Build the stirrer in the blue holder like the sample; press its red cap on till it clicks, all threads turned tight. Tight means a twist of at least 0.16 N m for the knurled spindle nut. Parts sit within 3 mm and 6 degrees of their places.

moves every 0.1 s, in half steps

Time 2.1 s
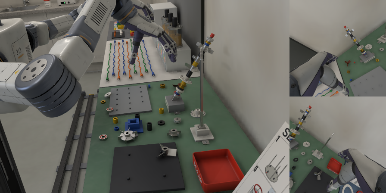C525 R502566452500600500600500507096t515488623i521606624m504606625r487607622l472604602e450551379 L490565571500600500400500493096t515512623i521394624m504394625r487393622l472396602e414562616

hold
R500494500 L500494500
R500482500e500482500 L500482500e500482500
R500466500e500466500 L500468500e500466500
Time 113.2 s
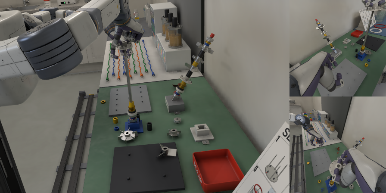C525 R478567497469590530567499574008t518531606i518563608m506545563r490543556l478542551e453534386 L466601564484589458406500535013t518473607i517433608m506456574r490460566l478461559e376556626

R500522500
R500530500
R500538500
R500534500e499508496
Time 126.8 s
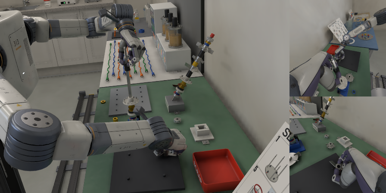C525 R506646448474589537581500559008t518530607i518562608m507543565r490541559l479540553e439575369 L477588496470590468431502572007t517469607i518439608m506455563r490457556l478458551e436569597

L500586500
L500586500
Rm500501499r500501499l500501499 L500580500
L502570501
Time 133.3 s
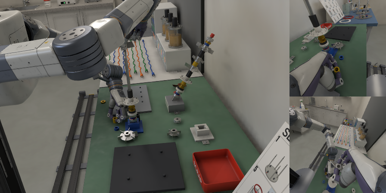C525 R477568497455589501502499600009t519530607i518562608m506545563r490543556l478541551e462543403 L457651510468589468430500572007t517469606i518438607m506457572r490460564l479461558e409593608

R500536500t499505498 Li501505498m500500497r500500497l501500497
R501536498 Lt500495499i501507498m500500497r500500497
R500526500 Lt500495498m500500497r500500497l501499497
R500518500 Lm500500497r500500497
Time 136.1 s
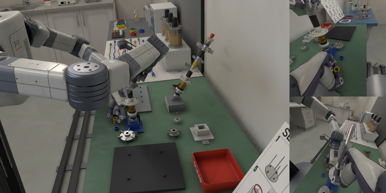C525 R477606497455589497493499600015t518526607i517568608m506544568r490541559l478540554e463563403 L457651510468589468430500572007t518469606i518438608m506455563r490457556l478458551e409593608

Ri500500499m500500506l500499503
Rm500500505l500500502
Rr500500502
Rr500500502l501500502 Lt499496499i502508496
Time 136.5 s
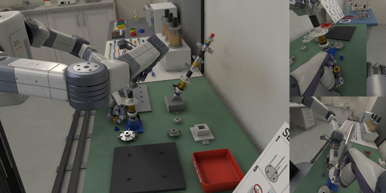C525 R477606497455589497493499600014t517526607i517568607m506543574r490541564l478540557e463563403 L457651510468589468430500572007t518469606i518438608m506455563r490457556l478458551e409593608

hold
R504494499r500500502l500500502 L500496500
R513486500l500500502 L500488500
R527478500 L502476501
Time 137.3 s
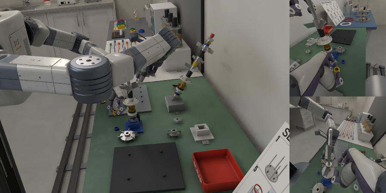C525 R488601496455589498495499600014t517526607i517568607m506543574r490541566l479539559e464560408 L459640512468589468430500571007t517469607i519439608m506455563r490457556l478458551e409589610

R547518477500522500500 L520456517
R543534470500530500500 L516468516
R545540466500536500500 L520472517
R545544464498538499500 L524466518
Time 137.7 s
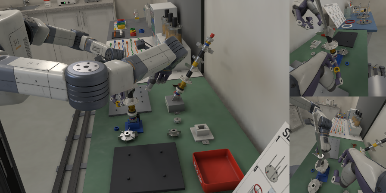C525 R497607490455589508516499599014t517526607i517568607m506543574r490541566l479539559e463562403 L463634515468589468430500572007t517469607i519439608m506455563r490457556l478458551e410585611

R545548464498538499500 L531456522
R547548465501538498500e488512467 L538438525
R545548464501538498500 L545420523
R546546462500540500500 L546404515t501495498
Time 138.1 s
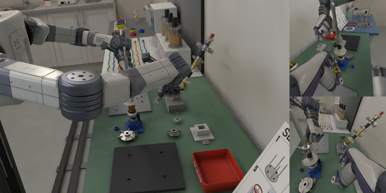C525 R506617484459589519541500591014t517526607i517568607m506543574r490541566l479539559e460565397 L471620519468589468430500572007t517469607i519439608m506455563r490457556l478458551e412581612

R543546464500538500500 L544396501
R545546464500538500500 L539392490e547462484
R545546466500538500500 L536392478e554460477
R541546469500538500500 L532394472e555460474
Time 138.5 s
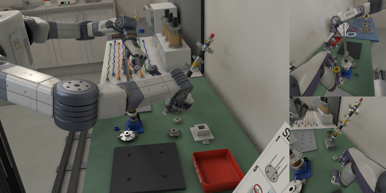C525 R515626477465589529564500577014t517526607i517568607m506543574r490541566l479539559e457569392 L478599517468589468430500572007t518469607i519439608m506455563r490457556l478458551e421574609

R536546472501536498500 L531394470e553458471
R528546479499528497500 L531392470e555458465
R516548490500518500500 L529392469e555456461
R506546500500510500500 L526400471e551458460
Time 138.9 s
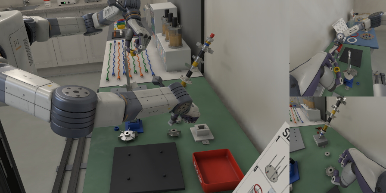C525 R520635473470589535576500565014t517526607i517568607m506543574r490541566l479539559e455572390 L484577511468589468430500572007t518469607i519439608m506455563r490457556l478458551e432566603

R498538506 L523410474e543454464
R498522508 L513428473
R497510503 L498446468
L485468468
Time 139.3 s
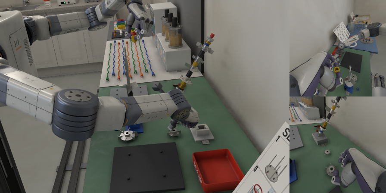C525 R520640475471589535577500564014t517526607i517568607m506543574r490541566l479539559e455574391 L486564505467589468430500572007t518469607i519439608m506455563r490457556l478458551e439558596

L478484470
L483494482
L490498491
hold
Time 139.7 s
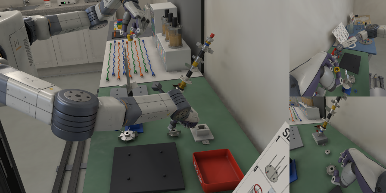C525 R520640474471589535577500564014t517526607i517568607m506543574r490541566l479539559e455574391 L483563501468589468430500572007t518469607i519439608m506455563r490457556l478458551e440557595

hold
hold
R494512506500498500500 L490502491498500499500
R487522513500496500500 L481504479496500499500
R484532518500494500500 L475506473494500498500
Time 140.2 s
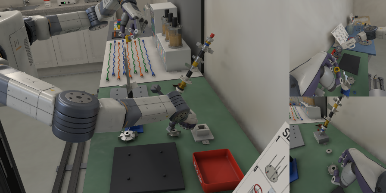C525 R518642476470589534575500566014t517526607i517568607m506543574r490541566l479539559e455576392 L481563499468589467430502572007t518469607i519439608m506455563r490457556l478458551e440558595

R486532517 L475508473
R487530513500496500500 L483510482496500499500
R493522508 L492514491
R497518503 L499516497
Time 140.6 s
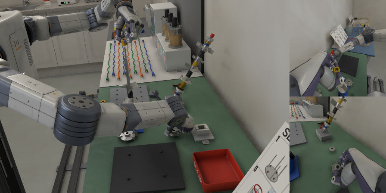C525 R516648478470589534574500567014t517526607i517568607m506543574r490541566l479539559e455579394 L478565496469588465430504572007t518469607i519439608m506455563r490457556l478458551e439560595

R499516502t500505499i500495500 L500516500
R500510500 L500516500
Rt500504500 L500520500
Rt500499500i500499500 L500530500
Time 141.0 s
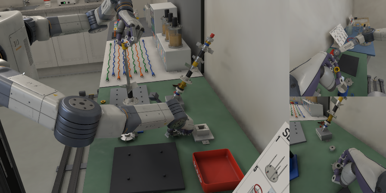C525 R516649478470589534574500567009t517530607i518564608m507543574r490541566l479539559e455581395 L478569496469588465430504572007t518469607i519439608m506455563r490457556l478458551e439561596

Rt500500499i500498499m500500499r500500499 L500538500
Rt500503498i501495498m500500497r500500497l500500497 L500538500
Rt500505498i501494497l501500497 L500534500
Ri501495498m500500497r500500497 L500528500e494506504
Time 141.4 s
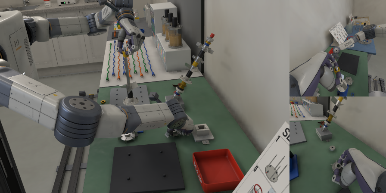C525 R516649478470589534574500567008t517530606i518563607m507543571r491541563l479539557e455581395 L478576496469588465430504572007t518469607i519439608m506455563r490457556l478458551e438565597

Rt501506498i501494498m500500497r500500497l501501498 L500522500
Rm500500497l500500498 L499526502
Rm500500497r499500497l500500498 L500536500
Ri501493497m500500497r499500497l500500498 L500552500
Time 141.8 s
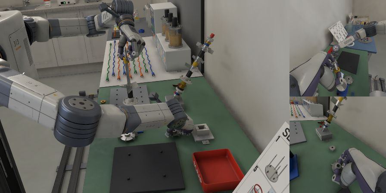C525 R516649478470589534574500567008t518530606i518563608m507543568r490541560l479540555e455581395 L478582496469588465430504572007t518469607i519439608m506455563r490457556l478458551e436567597

L500566500
Rm500500497r500501497l500501498 L499576502
L501574503
L502558501
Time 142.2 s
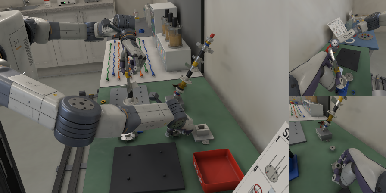C525 R516649478470589534574500567008t518530606i518563608m507543564r490541557l478541552e455581395 L478596496468588465430504572007t518469607i519439608m506455563r490457556l478458551e434574598

Rm500501498r500501499l500501499 L500542500
L500528500
L500524500t501496498i500505497
Rm500501500r500501499l500500499 Lt500499499i500502499
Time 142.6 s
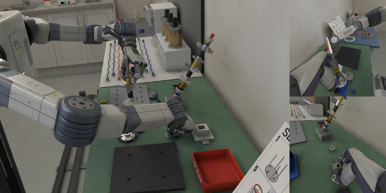C525 R516649478470589534574500567008t518530606i518563608m507544563r490542557l478542552e455581395 L478602496469588465430504572007t518469607i518439608m506455563r490457556l478458551e432577598

Lt500501500i500499500
L500500500t499504500i500497500
Lt499506502i500496500
Lt499504501
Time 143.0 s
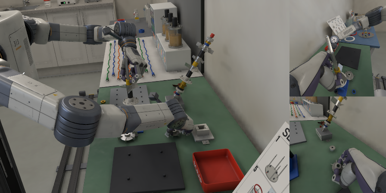C525 R516649478470589534574500567009t518530606i518563608m507545563r490543556l478541551e455581395 L478602496469588465430504572013t518474608i518435608m506455563r490457556l478458551e432578598

Lt500501500i500497500m500501504r500501502l500501501
Lm500502507r500502506l500502505
Lt500499499i499499500m500502507r500501505l500502504
Lt500499499i499500499m500500506r500501503l500500505
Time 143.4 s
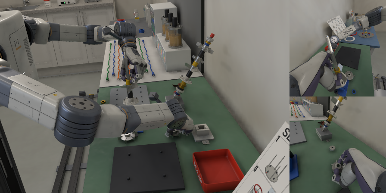C525 R516649478470589534574500567009t518530606i518563608m507545563r490543556l478541551e455581395 L478602496469588465430504572013t518474607i518433608m506457570r490459561l478460555e432578598

Lm500500505r500500502l501501504
Lr500500502l501501504
Lr500500502
Lr500500502
R500496500t500507497i501492496 L503494503r500500502l500500501
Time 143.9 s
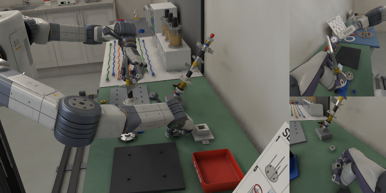C525 R516649478470589534574500567009t518530606i518563608m507545563r490543556l478541551e455581395 L478602496469588465430504572013t518473606i517433607m506457574r490459563l479461559e432578598

R500488500e503484497 L510486509r500500502
R500478500 L519478519
R500468500500498500500 L527474528r500501501
R497458501500496500500 L529478535
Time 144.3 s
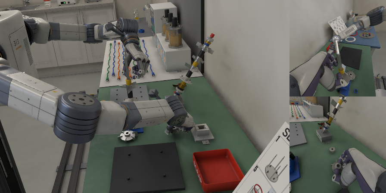C525 R516646478470589533574500568009t518530606i518563608m507545563r490543556l478541551e455578394 L481599499469588465430504572012t518473606i517433607m506457574r490459565l479461560e432576599

R497442503500494500500 L526488536500498500500
R490426505500490500500 L518502535501492503500
R480414508500488500500 L507512530502486501500
R475404513500488500500e503446484 L501516523500486500500e478496522
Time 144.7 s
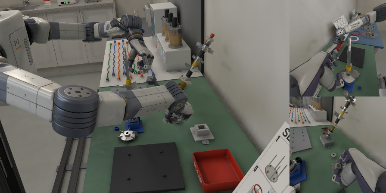C525 R514633479468589532570500572009t518530606i518563608m507545563r490543556l478541551e456571391 L485598506470588464427503568012t518473606i517433607m506457574r490460566l479461560e430575601

R472394516500486500500e504442487 L496516518500488500500
R470392515499486502500e502444488 L495516515500488500500
R468392515499486502500e502450492 L495522515502484501500
R470394515500486500500e503448497 L494532517502480501500
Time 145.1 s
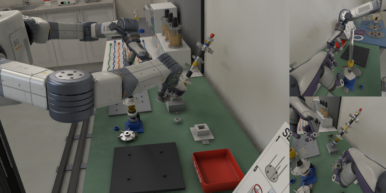C525 R508612482465589528563500578009t518530606i518563608m507545563r490543556l478541551e456560388 L484602509473588461421503561012t518473606i517433607m506457574r490460566l479461560e426575605

R469390517500484500500e503448499 L495544523502474501500
R470392515500486500500e503454503 L493554523502468501500
R469392517499486502500e501454504 L491560520502464501500
R470392515500486500500e500450506 L491566514502462501500
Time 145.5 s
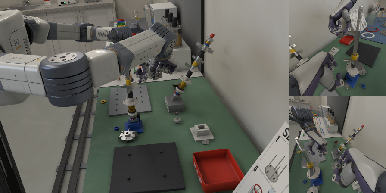C525 R502590485463589525555500583009t518530606i518563608m507545563r490543556l478541551e457550388 L483612513481589458410502543012t518473606i517433607m506457574r490460566l479461560e419577609

R468394515500486500500e504452514 L493570508501462503500
R470394515500486500500e503454516 L496568505502462501500
R470404515499486502500e503456518 L497566501502464501500
R467424517499490502500 L497562497502470501500
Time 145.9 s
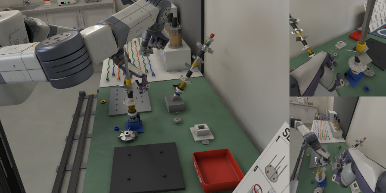C525 R496569488460589521547500588009t518530606i518563608m507545563r490543556l478541551e457541391 L483625514491589455402500520012t518473606i517433607m506457574r490460566l479461560e415583609

R460446521500494500500 L499556491500480500500
R460468519502496501500 L498546487500490500500
R465484516 L498538487
R478494510 L499524489
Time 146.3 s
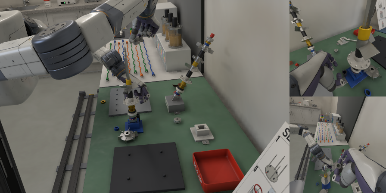C525 R488562492459589520544500590009t518530606i518563608m507545563r490543556l478541551e456537391 L482635512495589455401500510012t518473606i517433607m506457574r490460566l479461560e414590607

R490498505 L500512494
hold
hold
hold
R487502506500502500500 L499510491
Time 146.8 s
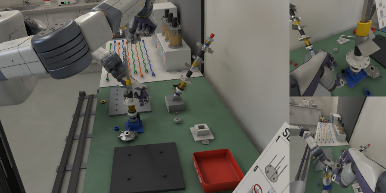C525 R487561492459589520544500590009t518530606i518563608m507545563r490543556l478541551e456537391 L482636511495589455401500510012t518473606i517433607m506457574r490460566l479461560e415591606

R475504513500504500500 L497522482
R463504517501504498500t500506498 L497532476
R463504517501504498500i501493497e492486491 L497532478
R468506515501504498500 L497528484
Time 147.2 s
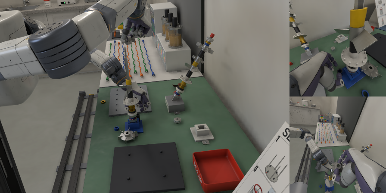C525 R481562495461589521546499589009t517530606i518563608m507545563r490543556l478541551e455536390 L482642507495589455401500510012t518473606i517433607m506457574r490460566l479461560e415595603

R477508512 L497522491
R487512506 L499518497
R495514503 L501516498t500495500i501505500
R500516500
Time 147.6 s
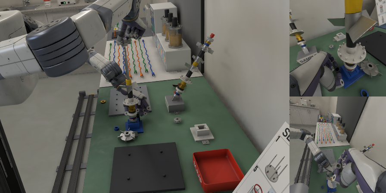C525 R478564497461590522547499588009t517530606i518563608m507545563r490543556l478541551e455535389 L481646506495589455401500510011t518472606i517434607m506457574r490460566l479461560e415597601

R500516500 L501504498
R500520500 Lt500501500i499500500
R500526500 Lt500500499i500502499l500500499
R501534498 Lt500497498i500504498m500500497r500500497l501500498
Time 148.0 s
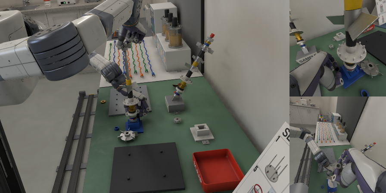C525 R478568497461590522547499588009t517530606i518563608m507545563r490543556l478541551e455537389 L482646506495589455401500510008t518470607i518437608m506457574r490460566l479461560e415598601

R501536498 Lt500495497i501506497l501500497
R500530500 Li501505498m500500497r500500497
R499520502 Lt501495498i501506498m500500497r500500497l501500497
R499514502 Lm500500497r500500497
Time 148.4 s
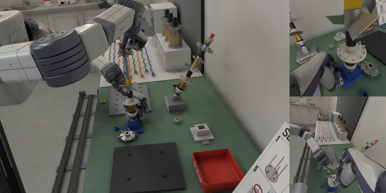C525 R478575497461589522547499588009t517530606i518563608m507545563r490543556l478541551e456540388 L482646506495589455401500510006t518469606i518438607m507457570r490460562l479461556e415598601

R500510500 Lm500500497r500500497l501499498
R501510498 Lt500495498m500500497r500500497l500500498
R500510500
R500514500e499500497 Lm500500497r499499498l500500498
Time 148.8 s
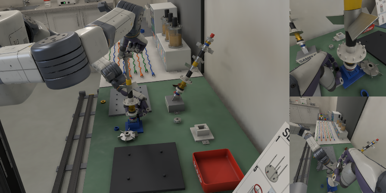C525 R478577497461589522547499588009t517530606i518563608m507545563r490543556l478541551e456542388 L482646506495589455401500510006t518469606i518438608m507457566r491460559l479461554e415598601

R500518500e499500497
R500532500
R500548500 Lm500499498r500499499l500499499
R500564500
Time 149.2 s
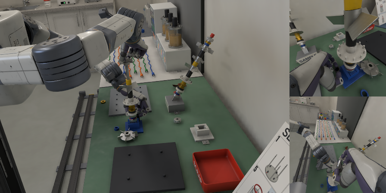C525 R478583497461590522547499588009t517530606i518563608m507545563r490543556l478541551e456544388 L482646506495589455401500510006t518469606i518438608m507457564r490459558l479460552e415598601

R500570500
R500560500500496500500 Lm500499499r500499499l500499499
R500538500503490499500
R502522501501488498500
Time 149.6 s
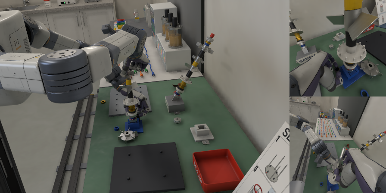C525 R478594497461589521545499590009t517530607i518563608m507545563r490543556l478541551e456550388 L482646506495589455401500510007t518469606i518438608m507455562r490458556l478459551e415598601

R500514500500488500500t501504498i501495498e505506510 Lr499499499l500499500
Rt500501499i500498499e504498508
R500502500t500499500i500501500
Rt499496501i499503500
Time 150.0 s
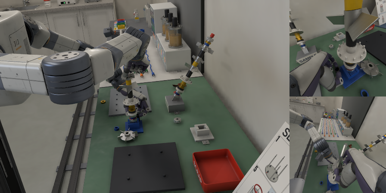C525 R478596497459589519540499592009t517530606i518564608m507545563r490543556l478541551e457551389 L482646506495589455401500510007t518469606i518438608m507455562r489457556l478458551e415598601

Rt499495502i499504500
Rt500497501i500503500
Rt500498500
Rt500499499
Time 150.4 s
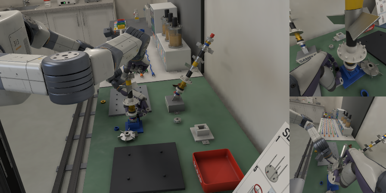C525 R478596497459589519540499592015t517527607i517567608m507545563r490543556l478541551e457551389 L482646506495589455401500510007t518469606i518438608m507455562r489457556l478458551e415598601

Rt499499499
Rt499499499
hold
hold
Rt501501501m500499505r500498503l500499501
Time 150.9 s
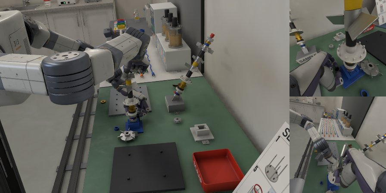C525 R478596497459589519540499592016t516525606i517568608m507545563r490543556l478541551e457551389 L482646506495589455401500510007t518469606i518438608m507455562r489457556l478458551e415598601

R504494499m500498507r500498506l501498505 L500496500
R512486495m500498508r500498506l501499504 L500488500
R522478490m500500506l501499503 L500478500500502500500
R533476483r500500502l500500502 L499470502500504500500
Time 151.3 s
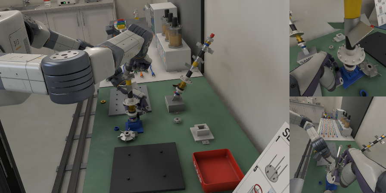C525 R481593496459589519540499592014t517526607i517568608m507543572r490540562l479540555e457551389 L481643506495589455401500511007t518469606i518438608m507455562r489457556l478458551e415597602

R538480479m500501502r500500502 L501460504500506500500e511470512
R538488474r500500502l500500502 L500446506500508500500
R529506469500504500500m500500501r500500502 L501430511500512500500
R518526464500508500500r500500502l500500502 L500416519500516500500
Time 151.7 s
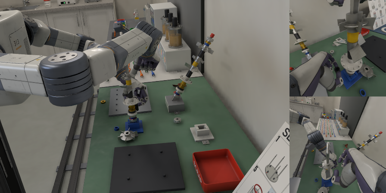C525 R487592490460589520541499591014t517527607i517568608m507544574r490540565l478539557e457551388 L481632508492589455402500517007t518469606i518438608m507455562r489457556l478458551e417590605

R507548460500514500500 L502406526500518500500
R502564454500518500500 L501398530500518500500
R498580447497520501500l501500501e466522449 L500394532500520500500
R495588444498522499500e463526450 L500392534500520500500
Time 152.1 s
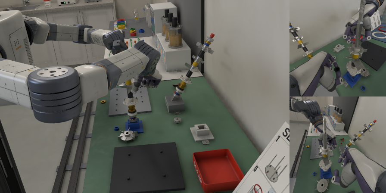C525 R488606481462589524552499585014t517527607i517568608m507544574r490540566l479540559e451556380 L481611514487589457405500530007t518469606i518438608m507455562r489457556l478458551e417578610

R487592450500522500500e464524455 L501394530499520502500
R475598460499522502500 L504390527499520502500i501507496
R468596475499522502500 L505390516499520502500
R463590490500522500500 L510390503500520500500e531458487
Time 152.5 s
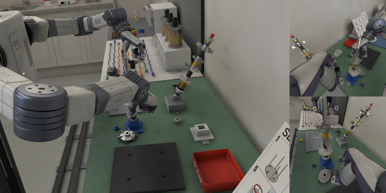C525 R483625474466589529565500576014t517527607i517568608m507544574r490540566l479540559e445561372 L482590518481589459409500542007t518469606i518438607m507455562r489457556l478458551e418569612

R462580500500516500500 L511392485500520500500e545454477
R467566506500510500500 L516396469500520500500
R476552509 L515402459500518500500
R484538510 L514414456500518500500
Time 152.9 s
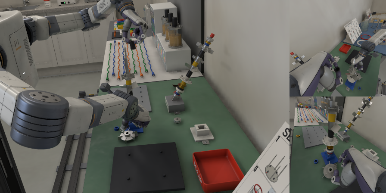C525 R477637475467589532569500572014t517527607i517568608m507544574r490540566l479540559e444565372 L484569513476589462416500554007t518469606i518438607m507455562r489457556l478458551e428560606

R492522506 L505432458500514500500
R497510503 L496450455
R499502502 L486470458500504500500
L484486465
